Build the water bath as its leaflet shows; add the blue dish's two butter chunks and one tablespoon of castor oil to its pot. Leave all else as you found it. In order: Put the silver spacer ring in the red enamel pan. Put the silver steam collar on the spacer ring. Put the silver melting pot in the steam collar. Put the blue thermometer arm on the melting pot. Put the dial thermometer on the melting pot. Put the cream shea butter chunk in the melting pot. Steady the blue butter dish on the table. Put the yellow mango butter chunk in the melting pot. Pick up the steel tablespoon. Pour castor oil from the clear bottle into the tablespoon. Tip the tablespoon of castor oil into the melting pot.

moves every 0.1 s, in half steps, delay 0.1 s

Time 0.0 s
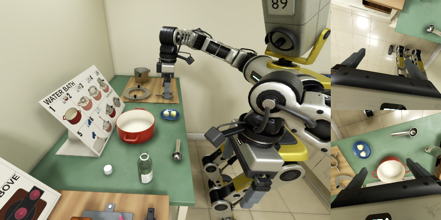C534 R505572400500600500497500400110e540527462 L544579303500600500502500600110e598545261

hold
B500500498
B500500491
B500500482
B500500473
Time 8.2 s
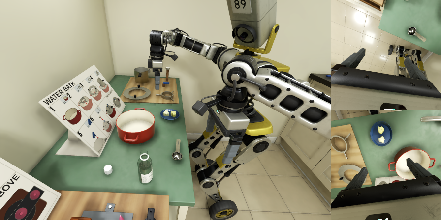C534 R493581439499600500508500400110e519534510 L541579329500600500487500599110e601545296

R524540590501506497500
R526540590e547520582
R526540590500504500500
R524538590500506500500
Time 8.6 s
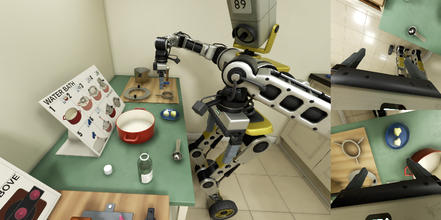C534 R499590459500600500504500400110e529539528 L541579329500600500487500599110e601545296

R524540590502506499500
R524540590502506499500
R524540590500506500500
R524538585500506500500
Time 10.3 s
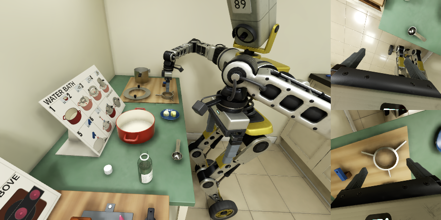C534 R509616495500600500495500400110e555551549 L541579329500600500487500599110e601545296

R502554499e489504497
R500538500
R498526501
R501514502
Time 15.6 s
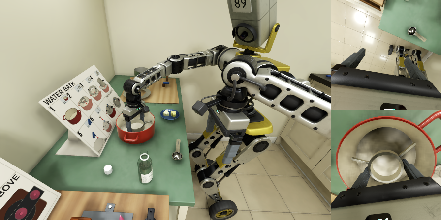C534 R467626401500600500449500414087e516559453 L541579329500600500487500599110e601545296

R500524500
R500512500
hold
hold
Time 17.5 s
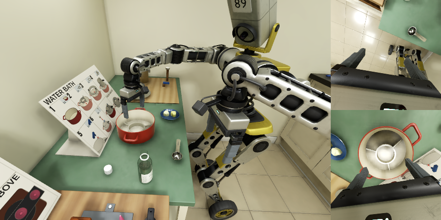C534 R467598401500600500449500414104e515544455 L541579329500600500487500599110e601545296

R500492500
hold
hold
R500500500
R500490500 L500490500
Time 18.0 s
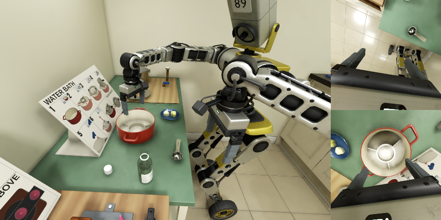C534 R467596401500600500449500414104e515543455 L541579329500600500487500599110e601545296

R500474500e501474497 L500472500e498478501
R500460500e502460499 L500458500e498462501
R500456500e502458499 L500458500e499458498
R500466500e500464500 L500468500e500464500
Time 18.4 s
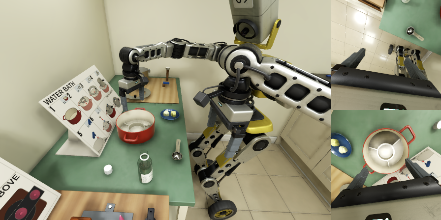C534 R467588401500600500449500414104e515536455 L541571329500600500487500599110e601538296

R500482500e498476501 L500482500e502476499
hold
hold
hold
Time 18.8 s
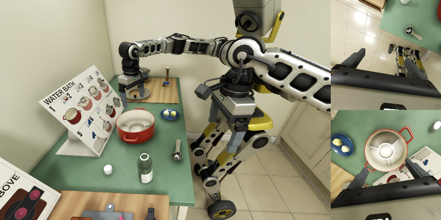C534 R467586401500600500449500414104e515533455 L541569329500600500487500599110e601535296

hold
hold
B500500506
B500500520
L502500499 B500500538
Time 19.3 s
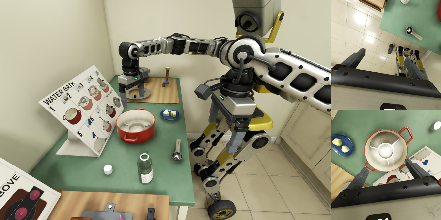C534 R468586399500600500450500413104e514533453 L542569328500600500486500599110e604535296

R503498496 B500500553
L504500498 B500500562
R501500497 B500500564
B500500560
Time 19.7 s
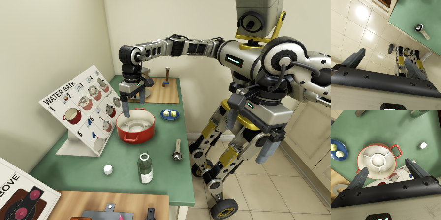C534 R474586377500600500465500406104e511533436 L559569319500600500470500595110e627536298

B500500551
B500500536
R499500503 L498500501 B500500518
hold
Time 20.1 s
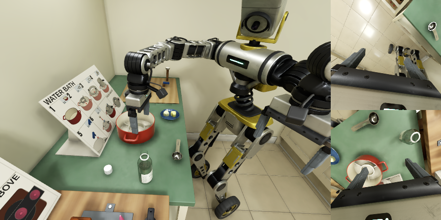C534 R482586360500600500478500402104e511533426 L574569314500600500457500590110e642536301

R496500502500500500500 L496500502
R498500501
hold
hold
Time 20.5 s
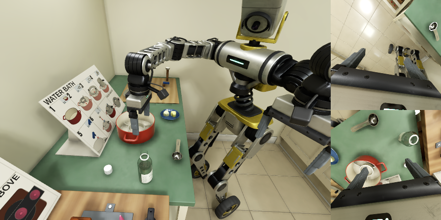C534 R482586360500600500478500402104e511533426 L574569314500600500457500590110e641535301

hold
R495504523500498500497
R487508551500498500492
R479512578500498500500
R477514592500496500494
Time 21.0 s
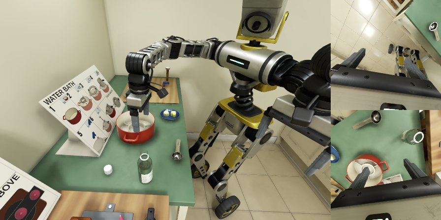C534 R480587367500600500479500402096e503533438 L574569314500600500457500590110e641535301

R476516602500494500500
R475516605499496498494
R475516605501496497500
R476516602502494499495
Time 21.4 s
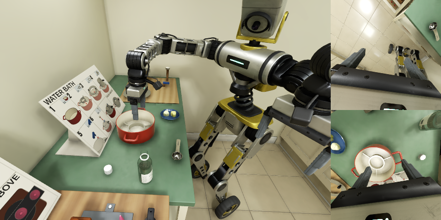C534 R475591389500600500483500402084e496533461 L574569314500600500457500590110e641536301

R476516602
R474516603500496500494
R474516603500496500500
R475518605502494499494
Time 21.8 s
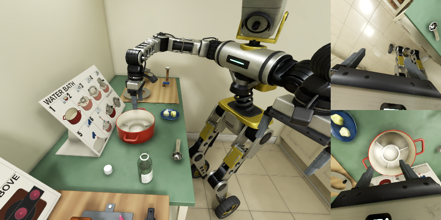C534 R469594412499600500486499401073e496535482 L574569314500600500457500590110e641536301

R474518603502494499500
R474516603502496499495e520500574
R476516602500496500500
R476514602500496500495
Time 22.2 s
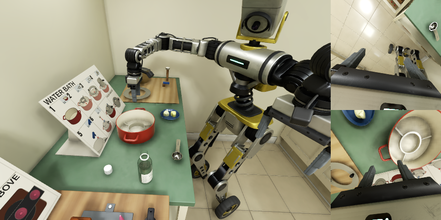C534 R464598434500600500490500400062e500536499 L574569314500600500457500590110e641536301

R474516603500496500500
R474516603500496500494
R474516603502494499500
R474516603502494499495
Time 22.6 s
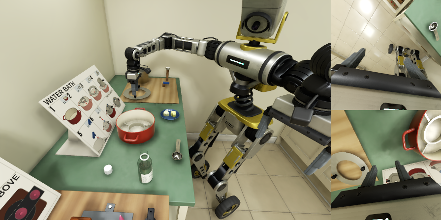C534 R459601457500600500494500400051e507539512 L574569314500600500457500590110e641536301

R476516598500496500500
R477514592500496500500
R482510571
R487508548
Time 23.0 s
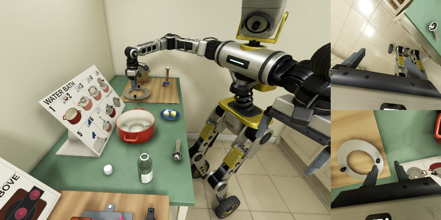C534 R454604477500600500497500400046e512541519 L574569314500600500457500590110e641536301

R495504523
R499502510500500500497
hold
hold
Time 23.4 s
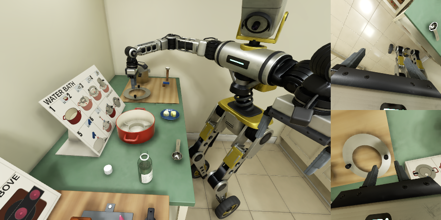C534 R452605482500600500498500400043e513541520 L574569314500600500457500590110e641536301

hold
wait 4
R501500497
hold
hold
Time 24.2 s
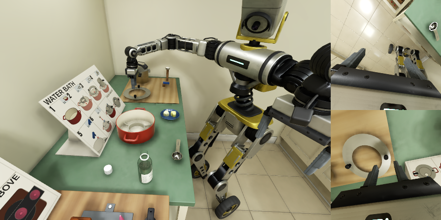C534 R452605482500600500498500400043e513541520 L574569314500600500457500590110e641536301

hold
R500520500500500500497
R500540500
R499558498501500502494e494508494
R499566498
